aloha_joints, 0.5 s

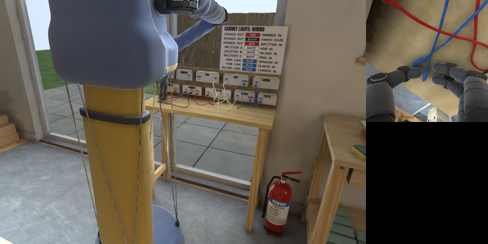R joints 86 5 -122 95 -50 -7 -36, 643 161 856, 2 14 -99, -82 -56 -9, 22, tips 0 -23 159, 15 21 160, -15 22 160. Torso joints 887. Camera -963 -661 1377, 86 34 -37, 38 -93 1
[1.504, 0.084, -2.127, 1.656, -0.873, -0.126, -0.630, 0.15, 0.000, -0.023, 0.159, 0.015, 0.021, 0.160, -0.015, 0.022, 0.160, 0.887]

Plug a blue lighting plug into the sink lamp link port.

[1.504, 0.087, -2.127, 1.656, -0.870, -0.127, -0.633, 0.06, 0.000, -0.016, 0.159, 0.015, 0.013, 0.160, -0.015, 0.013, 0.160, 0.887]
